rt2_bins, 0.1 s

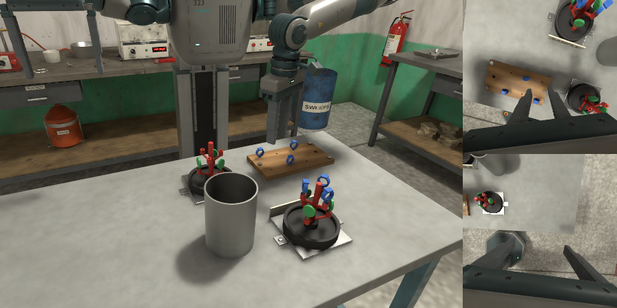R 471 -441 298, 0 0 -100, 0 -100 0, 128. L 574 36 119, 0 0 -100, 52 -85 0, 41. Base. Camera 1206 -315 480, -81 29 -51, 32 95 2

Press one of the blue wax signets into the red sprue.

0 128 128 128 128 128 128 0 128 138 117 128 128 114 172 128 128 128
